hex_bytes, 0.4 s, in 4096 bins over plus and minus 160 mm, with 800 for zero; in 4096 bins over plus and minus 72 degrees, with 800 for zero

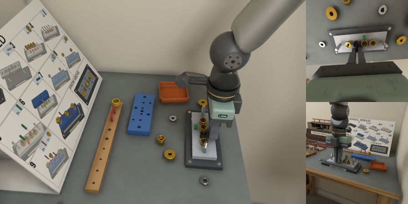R 148 493 472, 0 100 0, 9 0 100, 7. Base. Camera 532, 0 64 77, 100 0 0

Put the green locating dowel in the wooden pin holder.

7FE7FE7DF80180087FFFF800800800
